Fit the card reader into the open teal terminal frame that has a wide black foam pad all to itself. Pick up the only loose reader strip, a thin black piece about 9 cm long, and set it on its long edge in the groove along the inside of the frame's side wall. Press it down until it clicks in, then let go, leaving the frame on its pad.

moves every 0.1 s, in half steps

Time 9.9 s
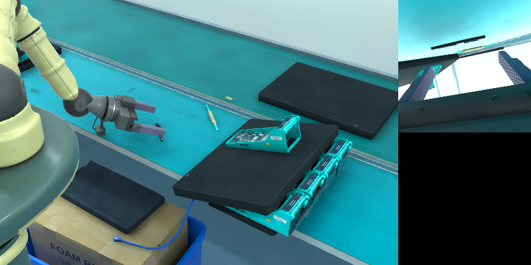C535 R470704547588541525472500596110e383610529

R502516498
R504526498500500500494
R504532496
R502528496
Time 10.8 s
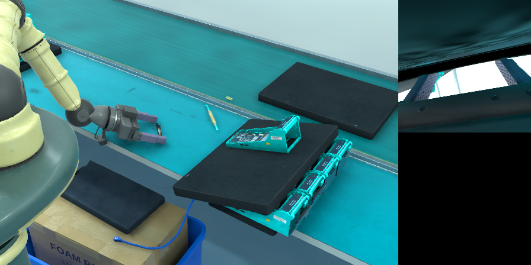C535 R471712546588541525472500596098e385617530

R502500500
hold
R502502502
R500502502502498502500
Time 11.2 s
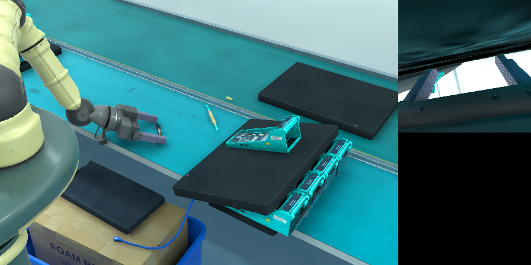C535 R471712547587542525472500596098e385617530

R500502500502498502497
hold
R500502502500500500497
hold
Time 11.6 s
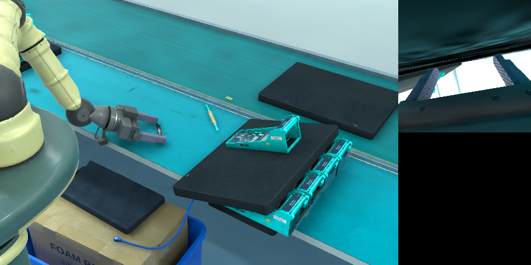C535 R471712546587542525472500596092e385617530

R500502504502500502497
hold
R500502504502498502497
hold
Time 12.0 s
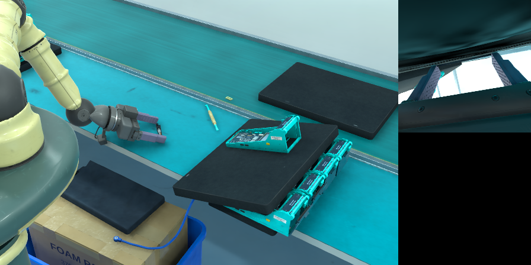C535 R471712546587542525472500596088e385617530

R500502504500498500497
hold
R500502502502500502497
hold
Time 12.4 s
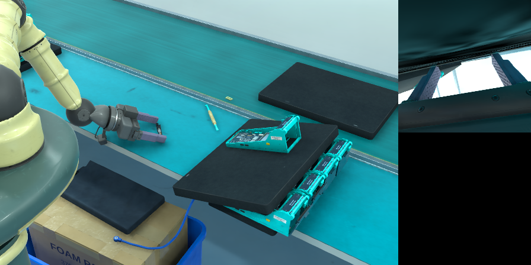C535 R471712547587542525472500596088e385617530

R500502500500500500497
hold
hold
R500490498502504506500
